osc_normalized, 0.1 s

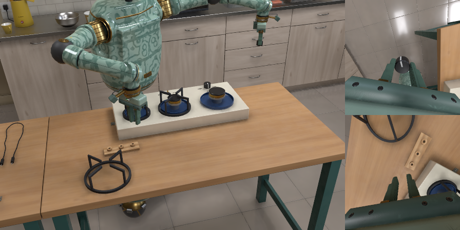R 484 -418 165, -1 0 -100, -100 -6 1, 22. L 481 599 176, 0 0 -100, 46 -89 0, 34. Base. Camera 1408 -1228 947, -56 63 -53, 76 65 -4

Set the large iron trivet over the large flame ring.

[0.010, -0.144, -0.009, -0.003, -0.004, 0.021, 0.61, 0.000, 0.000, 0.000, 0.000, 0.000, 0.000, 0.57, 0.000, 0.000, 0.000]
